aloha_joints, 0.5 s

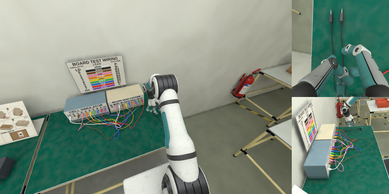R joints 8 53 79 -17 65 -40, 607 -146 949, -31 -23 -92, 68 62 -39, 39, tips 0 28 100, 17 -6 147, 16 22 109, -16 22 108, -18 -6 146. Torso joints 780. Base. Camera 22 160 1731, 69 -24 -68, -32 -95 0
[0.141, 0.928, 1.386, -0.305, 1.136, -0.699, 0.25, 0.000, 0.028, 0.100, 0.017, -0.006, 0.147, 0.016, 0.022, 0.109, -0.016, 0.022, 0.108, -0.018, -0.006, 0.146, 0.780, 0.000, 0.000, 0.000]

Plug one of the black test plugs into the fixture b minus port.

[0.304, 0.976, 1.381, -0.236, 1.267, -0.348, 0.25, 0.000, 0.029, 0.100, 0.017, -0.006, 0.146, 0.016, 0.022, 0.109, -0.016, 0.022, 0.108, -0.017, -0.005, 0.147, 0.780, 0.000, 0.000, 0.000]
